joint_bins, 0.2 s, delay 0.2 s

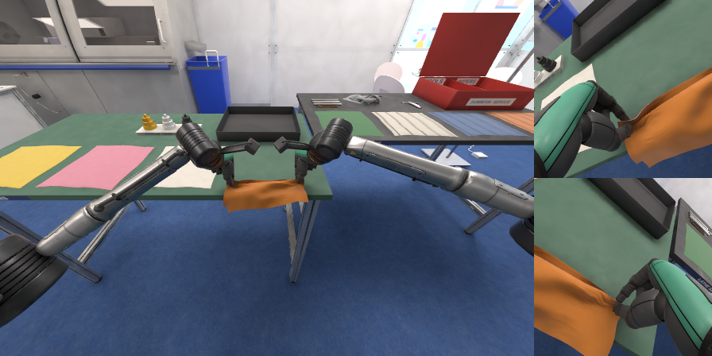R joints 89 42 -78 101 -129 70 -122, 609 -99 27, 0 6 -100, 100 8 0, 0, tips 16 39 124, 16 53 124, 6 45 63, -10 43 56, -22 41 51. L joints 66 36 -52 106 35 -86 55, 592 109 28, 1 -6 -100, -100 -5 -1, 0, tips 16 -40 123, 16 -55 124, 6 -45 63, -10 -43 56, -22 -42 51. Torso joints 165. Base. Head 0 28. Camera 191 0 394, 75 0 -66, 0 -100 0

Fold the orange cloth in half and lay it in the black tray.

128 128 128 128 128 128 128 0 128 128 128 128 128 128 128 128 128 128 128 128 128 128 128 129 128 128 125 129 130 125 0 128 128 128 128 128 128 128 128 128 128 128 128 128 128 128 128 128 128 128 128 128
